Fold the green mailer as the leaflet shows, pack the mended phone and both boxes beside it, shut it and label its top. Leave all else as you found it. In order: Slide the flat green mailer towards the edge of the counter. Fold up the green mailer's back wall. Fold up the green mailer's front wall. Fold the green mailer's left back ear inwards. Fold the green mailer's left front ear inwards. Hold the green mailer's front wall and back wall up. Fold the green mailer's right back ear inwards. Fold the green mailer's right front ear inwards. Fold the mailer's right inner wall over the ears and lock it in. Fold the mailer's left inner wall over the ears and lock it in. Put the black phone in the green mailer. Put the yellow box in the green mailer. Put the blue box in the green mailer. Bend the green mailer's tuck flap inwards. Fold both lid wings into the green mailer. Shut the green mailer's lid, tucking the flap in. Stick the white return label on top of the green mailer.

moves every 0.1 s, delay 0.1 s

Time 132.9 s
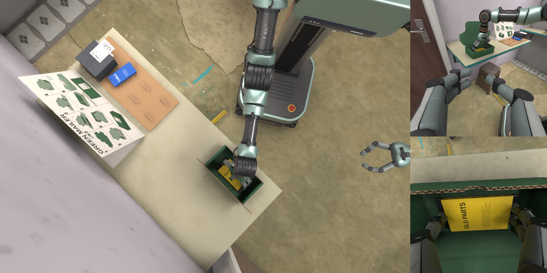C582 R531859262492599490571499429110t500435646i512563647m488563647e546788346 L647816276407534486486500599026t500522645i512479647m488479647e721789361

hold
Rt500504501i500496501m500496501
Rt500499500i500499500m500499500
Rt500498500i500502500m500502500
Rt500498500i500503500m500503500
Rt500497500i500504500m500504500
Rt500495500i500507500m500505500
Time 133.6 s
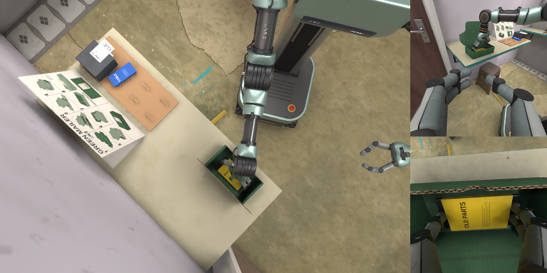C582 R531859263493599490571499429116t500432646i512565647m488565647e546788346 L647816276407534486486500599026t500522645i512479647m488479647e721789361

Rt500495500i500506500m500505500
Rt500496500
hold
Rt500498499i500499500
Rt500499499
hold
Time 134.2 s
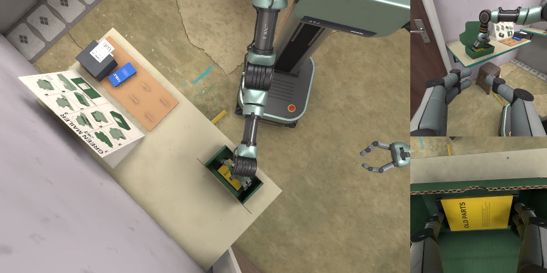C582 R531859263492599491571499429126t500426645i512571647m488571647e546788346 L647816276407534486486500599026t500522645i512479647m488479647e721789361

R499494501t500501500
R499488501
R500481501t500502501
R500477502
